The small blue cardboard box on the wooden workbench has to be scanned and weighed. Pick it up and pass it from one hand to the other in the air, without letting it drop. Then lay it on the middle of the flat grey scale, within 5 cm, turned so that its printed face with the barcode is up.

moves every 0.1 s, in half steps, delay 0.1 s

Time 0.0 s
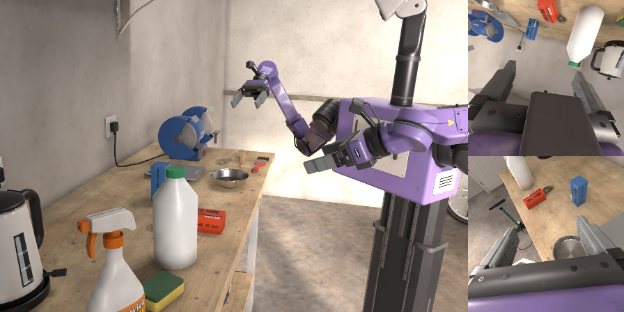C516 R513557623457551425417511555094e583598655 L550562470429546553446513417094e672524429

hold
R497502497500502500500
R488506492501506497500
R474514482504512494500
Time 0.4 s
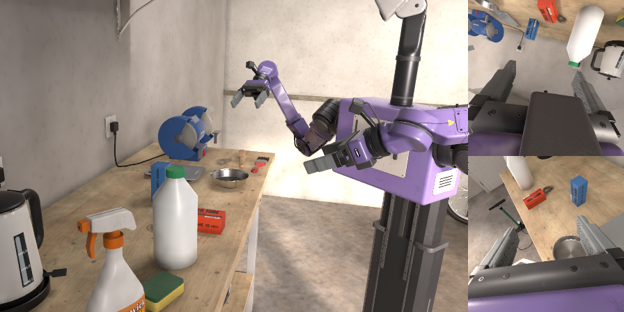C516 R512557622457551425417511555094e583598655 L550562470429546553446513417094e672524429

R459524470505520492500
R442534460508528488500
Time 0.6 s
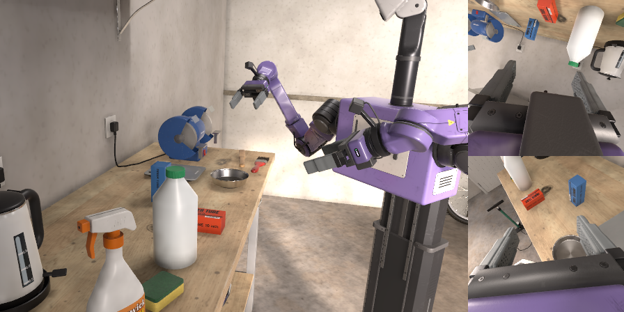C516 R511558621456552427419512557094e582599654 L550562470429546553446513417094e672524429

R430542449510534486500
R421548444511538483500
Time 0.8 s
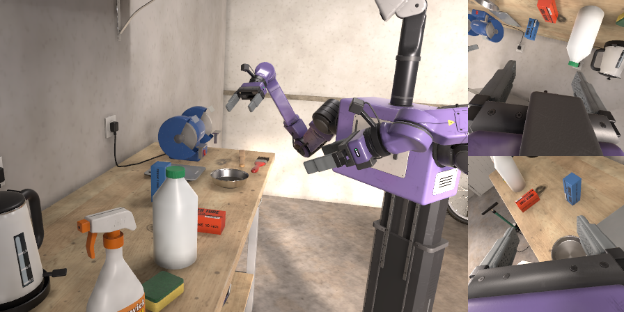C516 R504562617451557434426513566094e580599654 L550562470429546553446513417094e672524429

R419550443511540483500
R419550443511540483500
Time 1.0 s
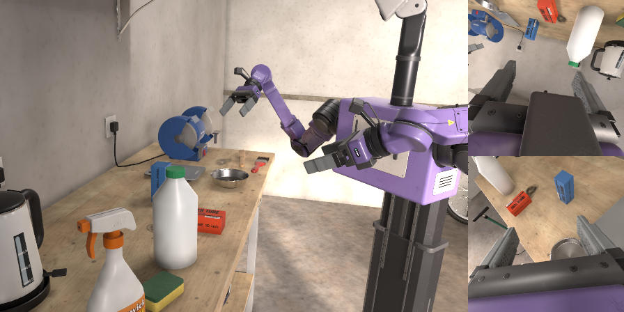C516 R497567612447562442435515574094e576598654 L550562470429546553446513417094e672524429

R419548443513540484500
R419548443513540484500
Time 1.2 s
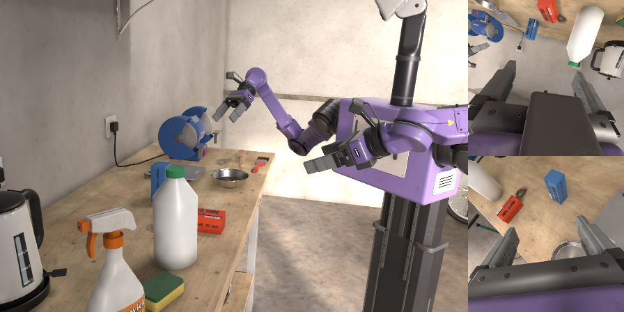C516 R490571607444566450445515582094e572596655 L550562470429546553446513417094e672524429

R421548442513542484500
R421548444511542483500
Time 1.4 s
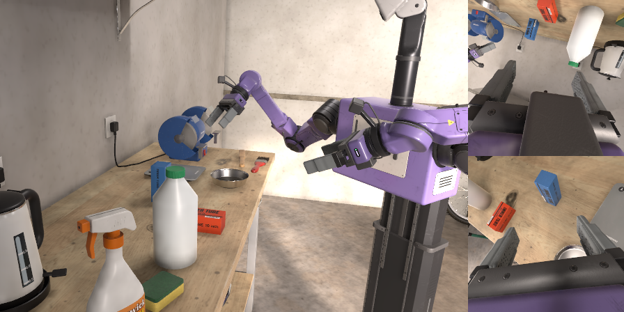C516 R484574603443570458454514587094e569593655 L550562470429546553446513417094e672524429

R421548444511542483500
R421550444511540485500
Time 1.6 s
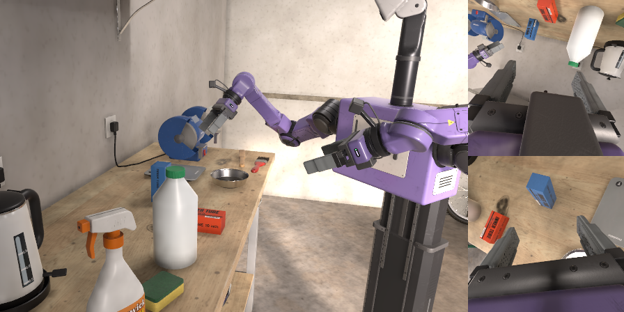C516 R477579597442575468466513593094e563588656 L550562470429546553446513417094e672524429

R423550441511540485500
R423548441511540485500
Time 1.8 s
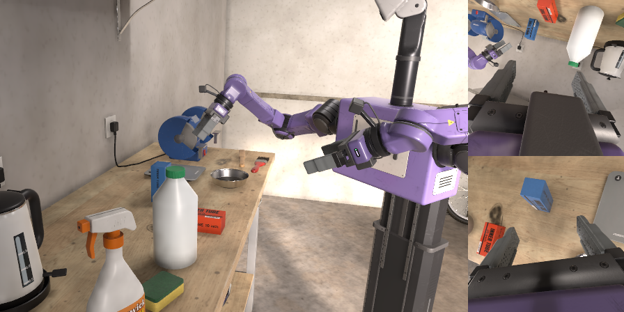C516 R470583592443579478478512597094e555580655 L550562470429546553446513417094e672524429

R423546443511540483500
R427544448511538485500
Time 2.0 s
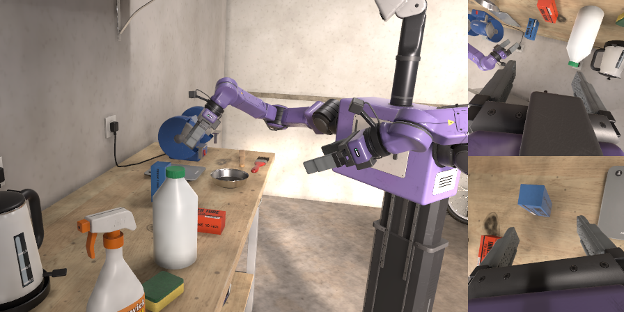C516 R462589586445583490494508599094e542563651 L550562470429546553446513417094e672524429

R436540454511536485500
R447534460508530488500
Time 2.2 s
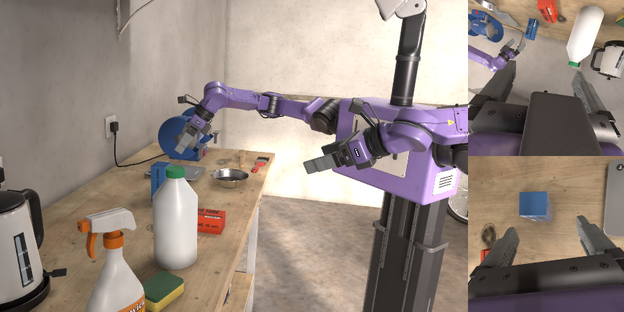C516 R455593581449586500506504600094e535549644 L550562470429546553446513417094e672524429

R463524469505522492500
R478514481
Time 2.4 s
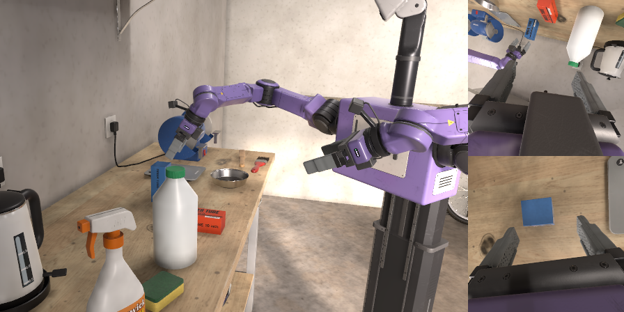C516 R452595579452587505514501599094e533545640 L550563470429546553446513417094e672524429

R490506491
R497500497500502500500
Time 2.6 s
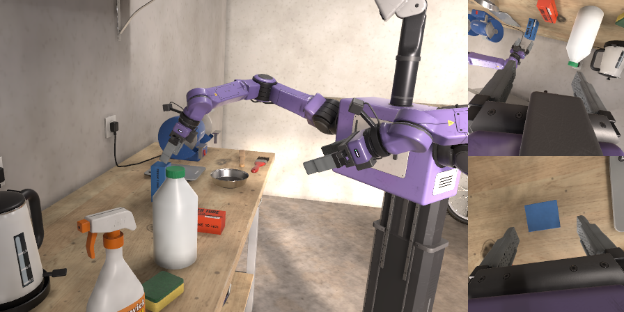C516 R449597576454588509519500598094e529541634 L550563470429546553446513417094e672524429

hold
hold
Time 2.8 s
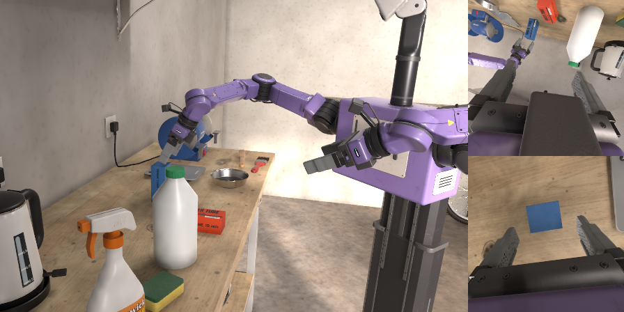C516 R449597576454588509519500598094e529541634 L550562470429546553446513417094e672524429

R500502500
R496508501
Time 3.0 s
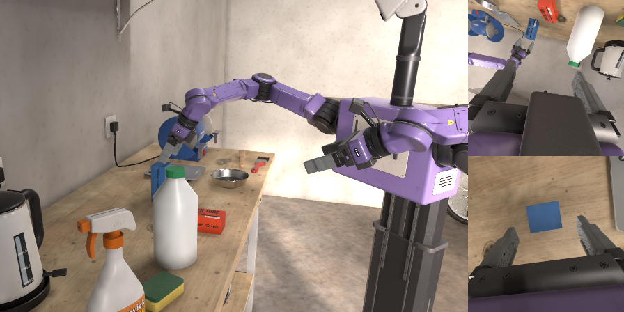C516 R449597576454588509519500598094e529541634 L550562470429546553446513417094e672524429

R493518503
R484534504
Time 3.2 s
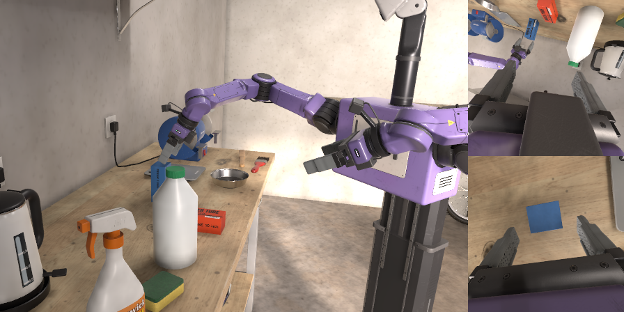C516 R449597576454588509519500598094e529541634 L550563470429546553446513417094e672524429

R478550504
R472562506
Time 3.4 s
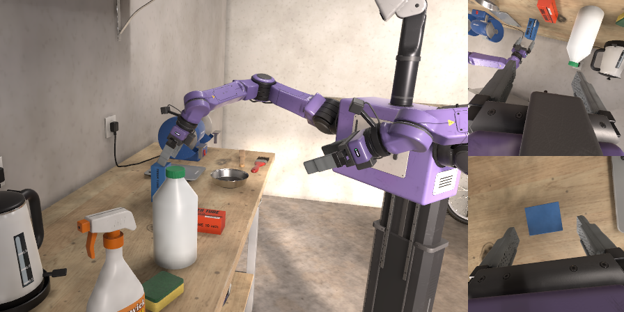C516 R447600576454588509519500598094e528542633 L550562470429546553446513417094e672524429

R470566507
R474560505
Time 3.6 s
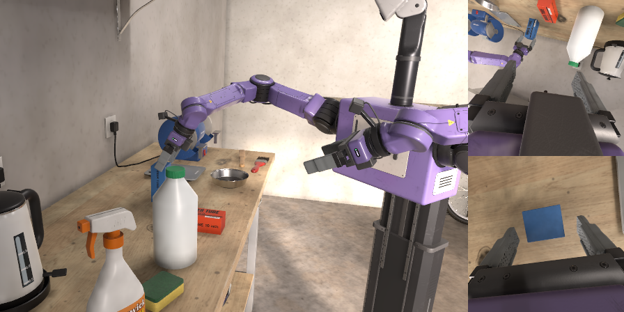C516 R444607577454588509519500598094e526543631 L550562470429546553446513417094e672524429

R478550504
R484534504
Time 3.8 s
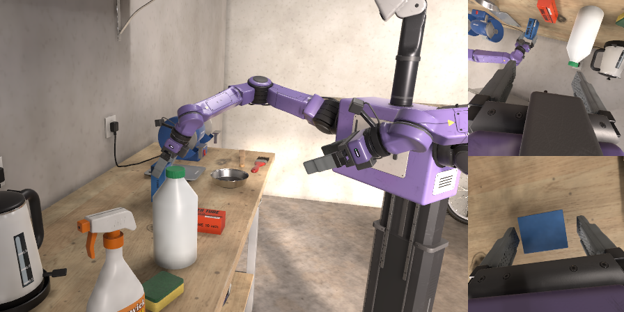C516 R442611577454588509519500598094e526544630 L550563470429546553446513417094e672524429

R490520502
R496510501
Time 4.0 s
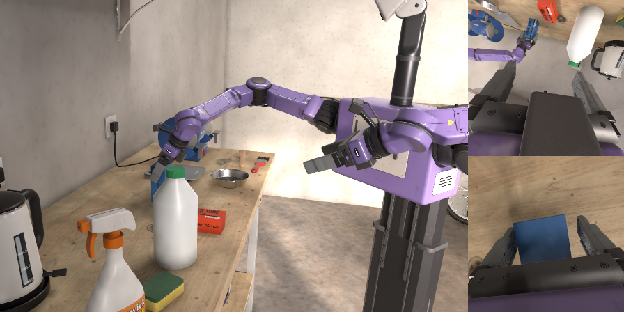C516 R440615578454588509519500598094e525545628 L550562470429546553446513417094e672524429

hold
hold
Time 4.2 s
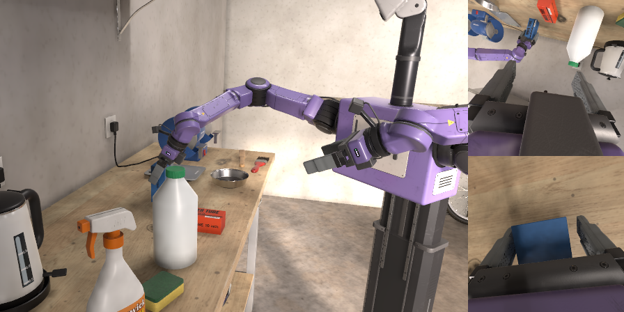C516 R440616578454588509519500598094e524545628 L550562470429546553446513417094e672524429

R500500500500500500467
hold
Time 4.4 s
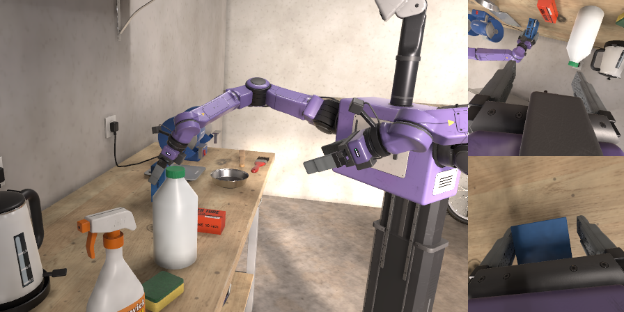C516 R440616578454588509519500598094e524545628 L550562470429546553446513417094e672524429

hold
R500500500500500500495
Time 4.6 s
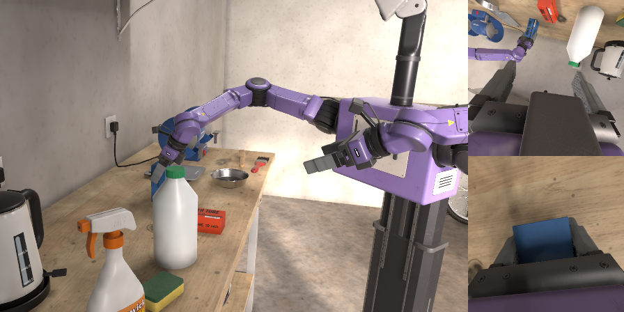C516 R440616578454588509519500598064e524545628 L550562470429546553446513417094e672524429

hold
hold
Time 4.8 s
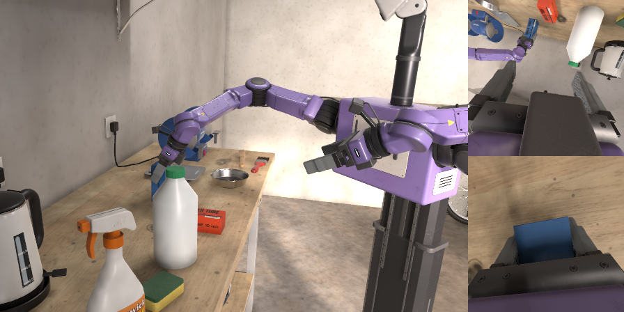C516 R440616578454588509519500598064e524545628 L550562470429546553446513417094e672524429

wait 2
R500488500
R502474499
R507452491500498500500
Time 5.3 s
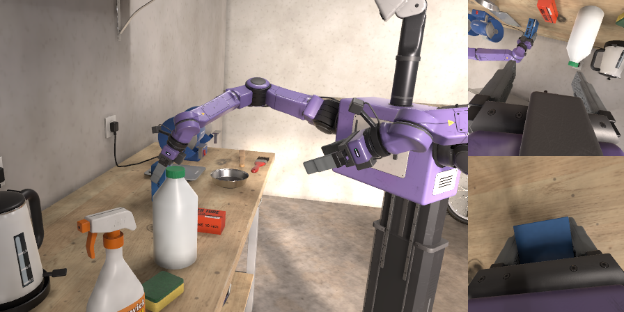C516 R440615578454588509519500598064e524545628 L550563470429546553446513417094e672524429

R516438479
R529428457500496500500
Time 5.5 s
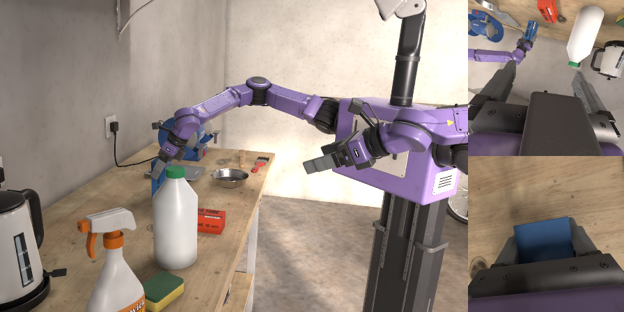C516 R441610577454588509518500598064e525543629 L550562470429546553446513417094e671524429

R542430435500494500500
R554438416500492500500
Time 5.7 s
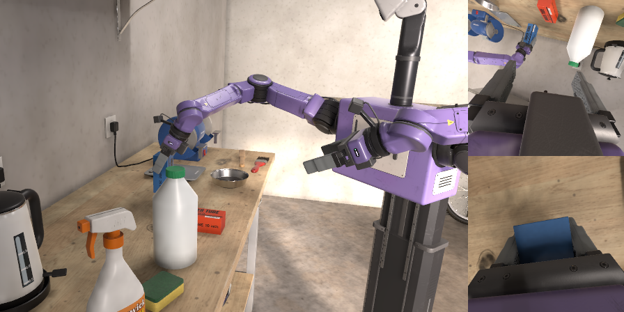C516 R443605573454588508518500598064e525542629 L550562470429546553446513417094e671524429

R562446402500490500500
R568450396500490500500
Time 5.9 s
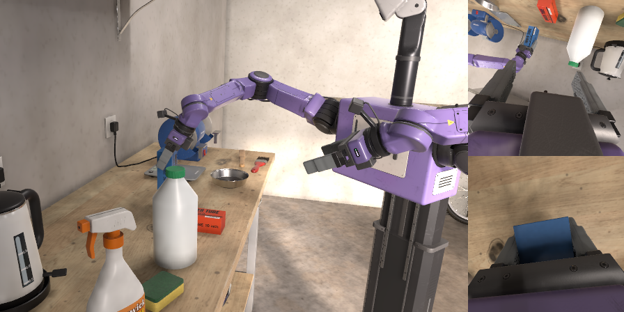C516 R448599565453588507515500599064e525539627 L550563470429546553446513417094e672524429

R570452395500490500500
R570452395499490498500
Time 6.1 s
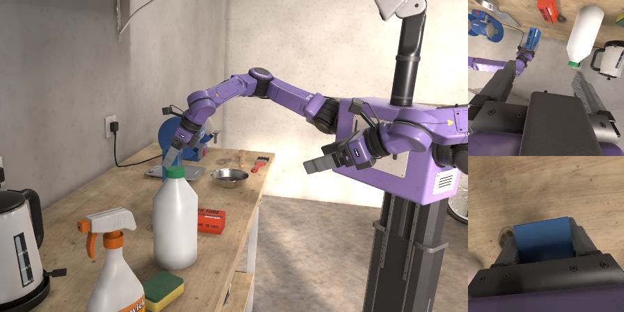C516 R454595556453588506512500599064e525535624 L550563470429546553446513417094e672524429

R568452396497490499500
R568452396498490501500
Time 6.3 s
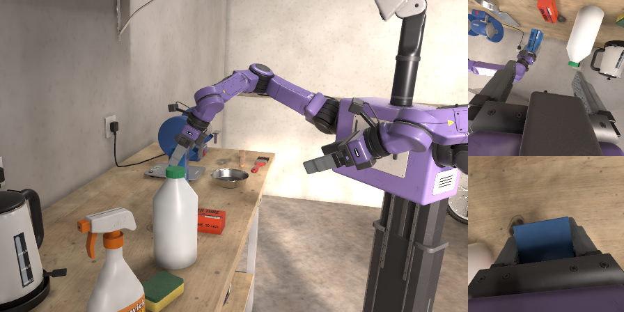C516 R460591547453588504509500600064e524532619 L550563470429546553446513417094e671524429

R568456396500490500500
R568466398500490500500
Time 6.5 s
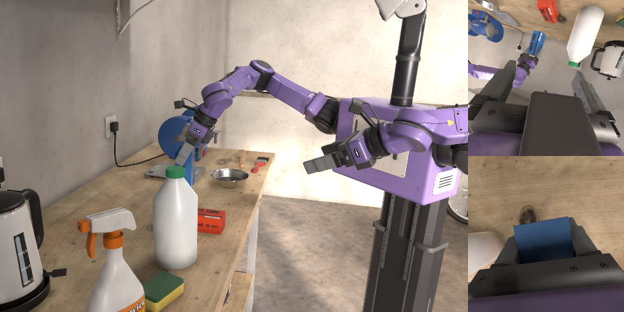C516 R466587537453588502506500600064e524529614 L550563470429546553446513417094e671524429

R567484400500490500500
R564512403500490500500
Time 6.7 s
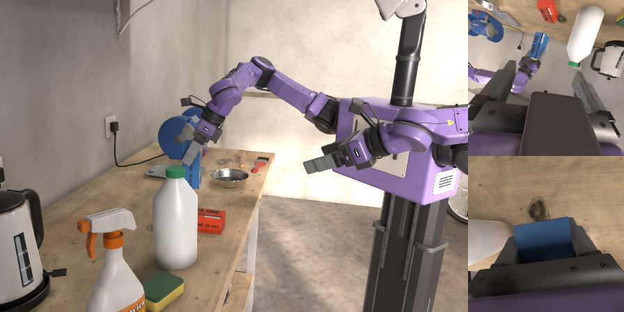C516 R472584528453588501503500600064e524525608 L550563470429546553446513417094e671524429

R560538409500490500500
R557560413499492498500
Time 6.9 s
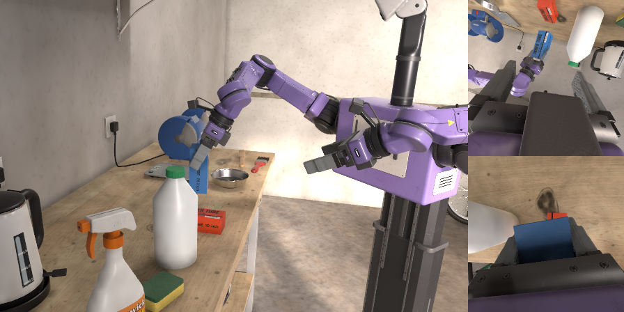C516 R478585519453588500500500600064e524524602 L550562470429546553446513417094e671524429

R554574416497492499500
R552576421498492501500
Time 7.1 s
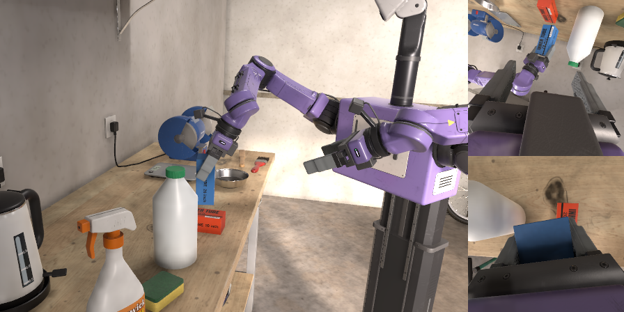C516 R483591512453588499498500600064e523525595 L550563470429546553446513417094e672524429

R547570431498492501500
R538554447
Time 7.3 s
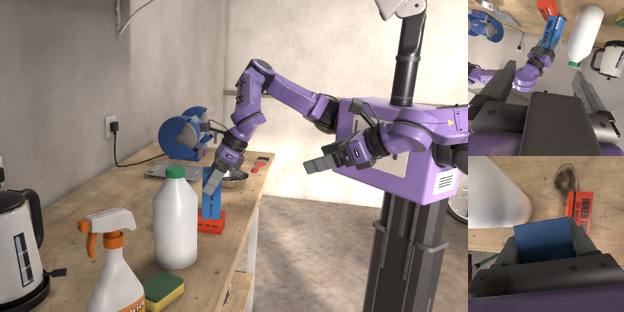C516 R488598504453588498495500600064e522527588 L550563470429546553446513417094e671524429

R525536465500496500500
R513520482
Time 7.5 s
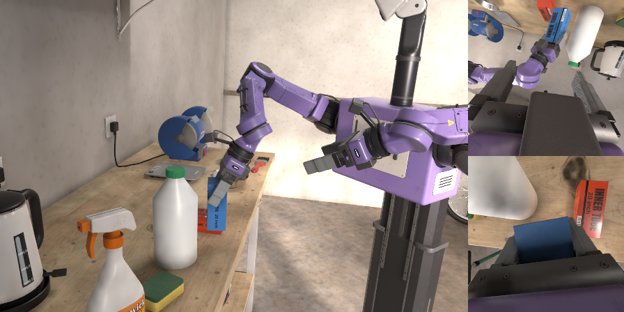C516 R491603500453588497494500600064e521529583 L550563470429546553446513417094e672524429

hold
hold
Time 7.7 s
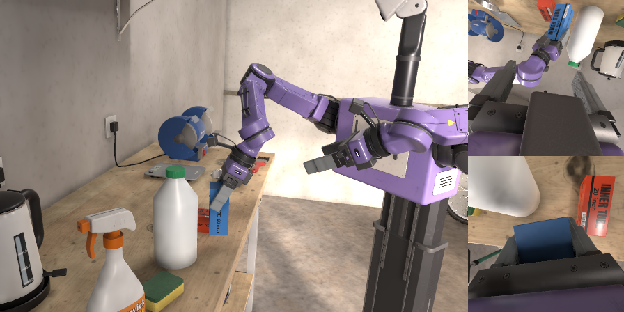C516 R492605498453588497493500600064e521530580 L550563470429546553446513417094e672524429

hold
R502506499 L500500500493504505500
R502514499 L502500499483512513500
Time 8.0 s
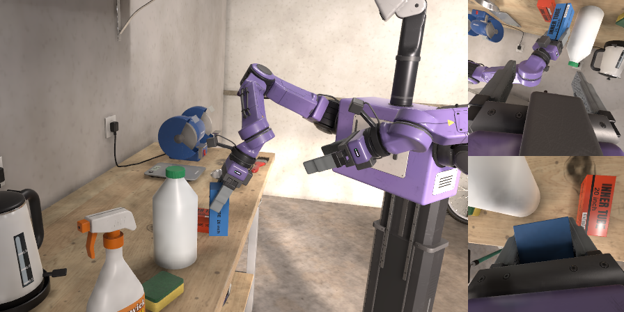C516 R492605498453588497493500600064e521530580 L550563470429546553446513417094e672524429

R500528500 L502500499465522526500
R499538498 L500500500448534539500
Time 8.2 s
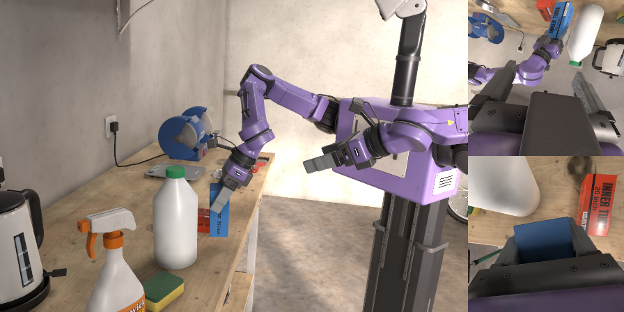C516 R492606498453588497493500600064e521531580 L550562470429546553444508418094e671525429

R499544498 L501498502432544551500
R500542500 L500500500420552560500
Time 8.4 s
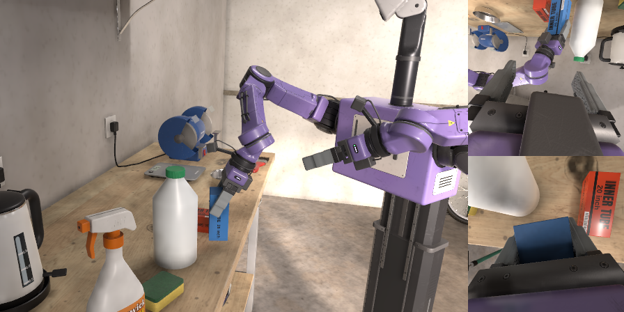C516 R492609498453588497493500600064e521532579 L550563470429546553437490423094e672527428

R500532500 L500500500415556564500
R501522502 L500500500413556565500
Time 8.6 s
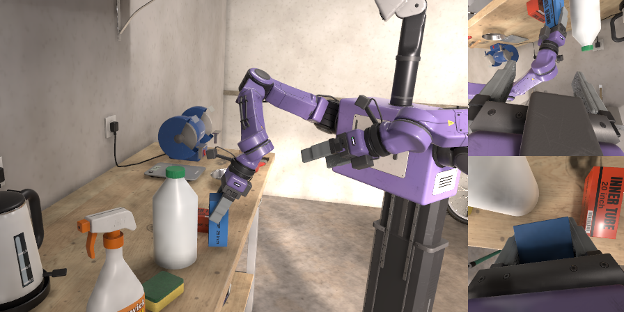C516 R492614498453588497493500600064e520535578 L550563470429546553430454445094e672531426

R502510499 L501498502419552562500e501538485
L503500501427548555500
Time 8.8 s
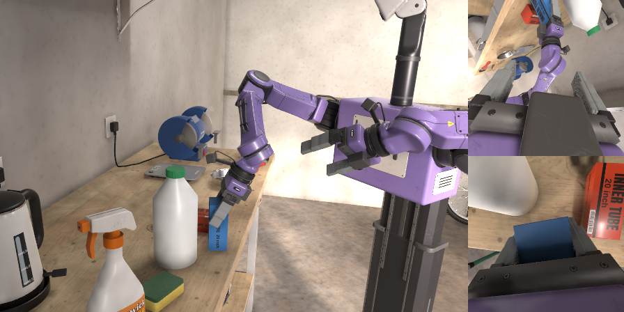C516 R492616498453588497493500600064e520535578 L550563470429546553432435466094e672532426

L502500499443538543500
R500500500 L502500499460526530500
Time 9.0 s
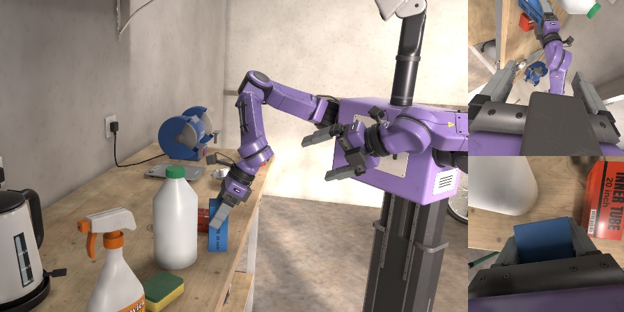C516 R492616498453588497493500600064e520536577 L550563470429546553442418493094e672536424

L500498500478514517500
hold
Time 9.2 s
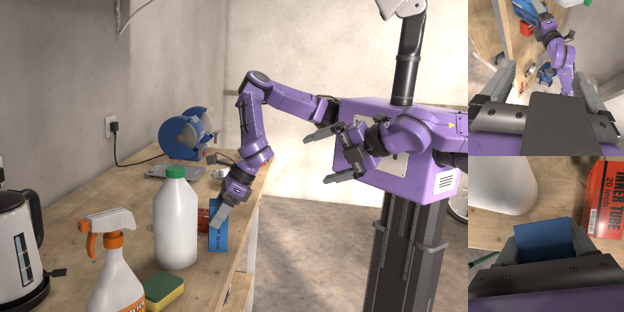C516 R492616498453588497493500600064e520536577 L550563470429546553453413513094e672537424

hold
hold
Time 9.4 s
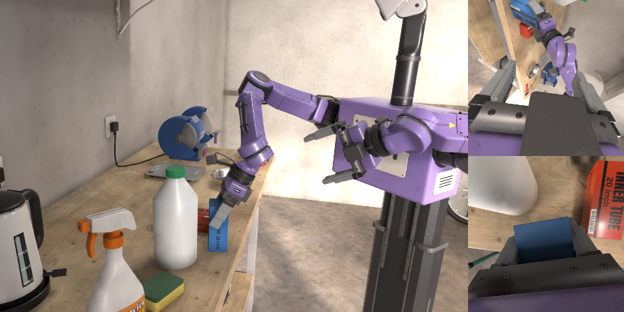C516 R492616498453588497493500600064e520536577 L550562470429546553455412516094e672537424

R501500502500500500530
hold
